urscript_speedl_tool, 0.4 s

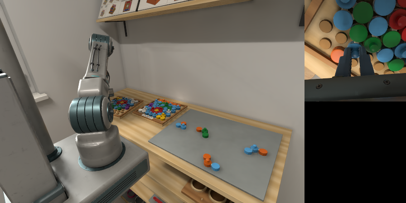R -361 481 1055, -1 100 -1, 97 1 24, 13. Base. Camera 524, -4 41 91, 100 9 0

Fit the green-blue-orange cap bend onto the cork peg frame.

speedl(in_tool([-0.002, 0.001, 0.001, 0.00, 0.00, 0.00]), a=5)
rq_move(191)
set_base([0.000, 0.000, 0.000])
